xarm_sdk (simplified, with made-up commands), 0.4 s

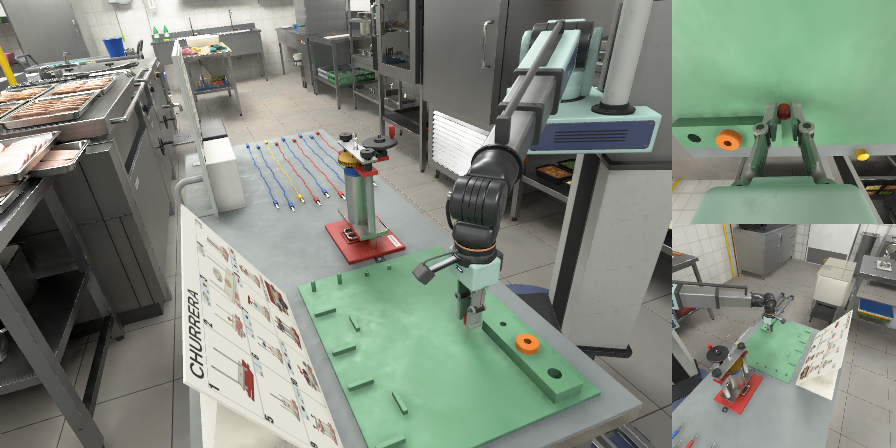R 302 679 47, 0 0 -100, 52 -86 0, 16. Base. Camera 372 1265 568, 22 -84 -49, -97 -20 -9
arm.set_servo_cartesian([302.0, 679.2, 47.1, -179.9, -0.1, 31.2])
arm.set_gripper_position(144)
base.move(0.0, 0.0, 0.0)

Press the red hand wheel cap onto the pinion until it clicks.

arm.set_servo_cartesian([339.7, 609.9, 120.5, -179.9, 0.0, 31.2])
arm.set_gripper_position(3)
